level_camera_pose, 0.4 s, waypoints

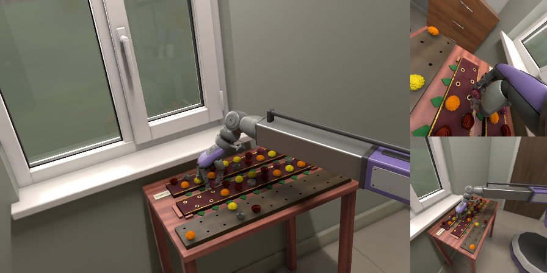R -68 750 1116, 0 100 0, -99 0 -17, 20, tips 15 28 122, 24 63 123, 6 63 123, -8 29 65, -17 31 57. Camera 804, -5 46 89, 99 12 0
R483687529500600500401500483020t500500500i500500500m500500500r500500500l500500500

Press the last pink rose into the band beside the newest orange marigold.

R483689529500600500401500483005t502515495i498492499m500494498r499500498l500500501
